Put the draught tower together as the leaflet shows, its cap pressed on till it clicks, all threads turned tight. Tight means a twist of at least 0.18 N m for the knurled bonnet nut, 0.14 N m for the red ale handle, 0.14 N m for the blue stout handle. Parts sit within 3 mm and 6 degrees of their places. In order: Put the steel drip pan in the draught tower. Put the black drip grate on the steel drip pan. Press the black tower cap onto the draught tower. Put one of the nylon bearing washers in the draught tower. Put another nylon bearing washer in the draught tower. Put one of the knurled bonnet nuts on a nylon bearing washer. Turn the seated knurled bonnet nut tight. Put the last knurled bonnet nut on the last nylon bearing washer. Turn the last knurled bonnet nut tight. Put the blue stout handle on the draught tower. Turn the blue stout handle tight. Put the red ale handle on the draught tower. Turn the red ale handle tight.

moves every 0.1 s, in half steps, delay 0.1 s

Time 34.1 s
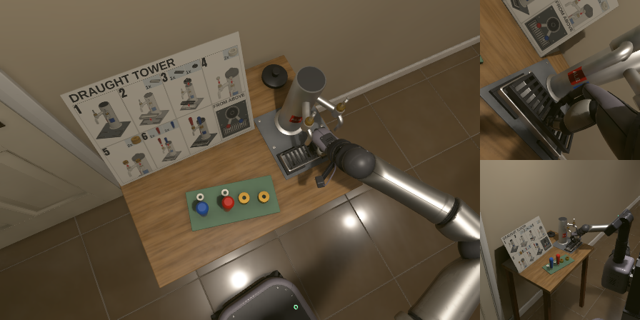C571 R565700329506599512454491588011t513523604i513555605m505538552r492536547e632650257

R501508493
R500510496500500500500
R499510498494500497500
R496510502487500493500
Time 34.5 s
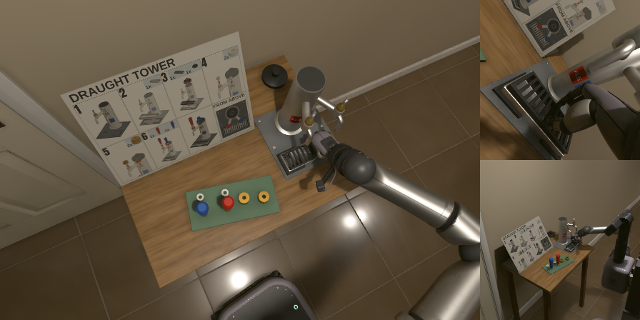C571 R565701328504599515454489588010t513523604i513555605m505538552r492536547e634652256

R496510505484500491500
R494510506485500492500
R496510505490500494500
R498510501494500497500
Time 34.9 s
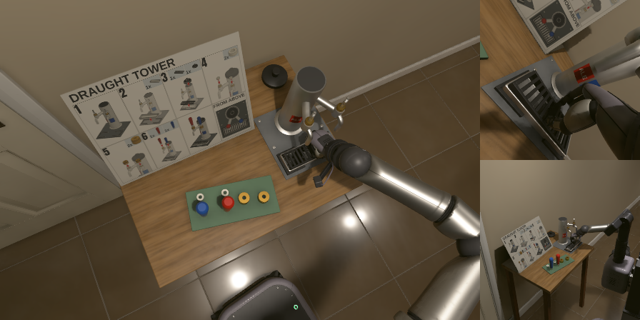C571 R565703329508599507454498589010t512524604i513555605m505538552r492536547e631649258

R497512499
R499500498500500500500
R499500498500500500500
hold
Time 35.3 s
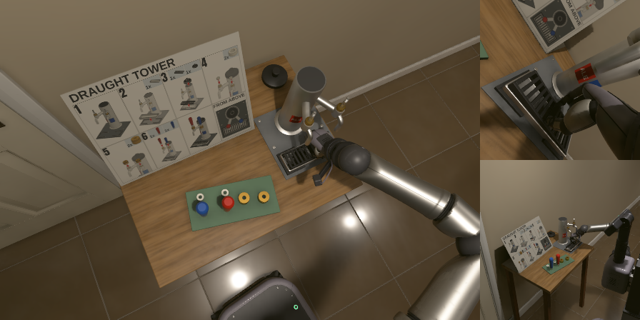C571 R565703329509599505454499589010t512524604i513555605m505538552r492536547e630648259

hold
R497500499
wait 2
R497498499501500497500
R497498499502500495500
R496496500502500492500
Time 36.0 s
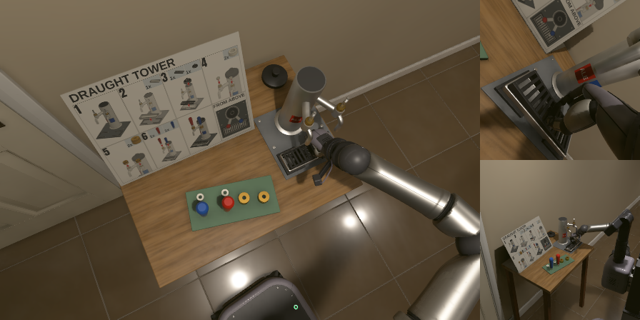C571 R565703329509599505454500589010t512524604i513555605m505538552r492536547e630648259

R496496500502500492500
hold
hold
R499496498502500499500
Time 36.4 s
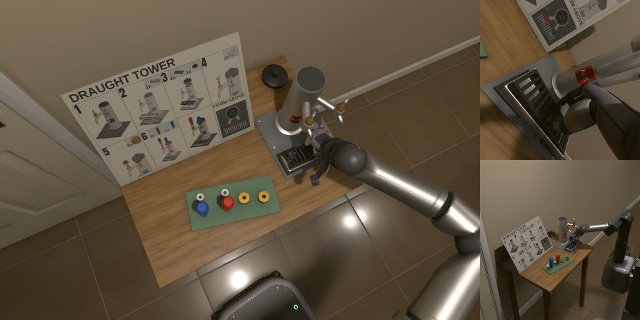C571 R565703329513599506454501589010t513524604i513555605m505538552r492536547e628646260

hold
hold
hold
hold
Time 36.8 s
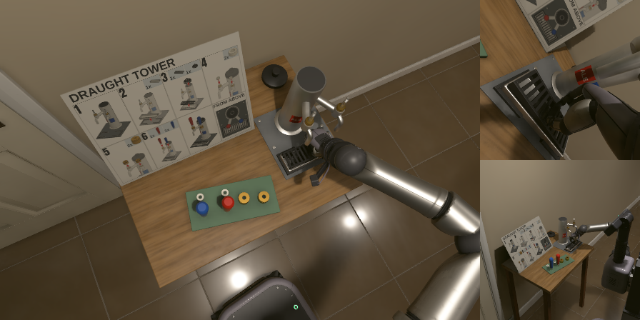C571 R565702329514599507454500589010t513524604i513555605m505538552r492536547e628646260

hold
R500498500503500494500
R503498501506498490500
R502494499507498492500
R502488499508498498500
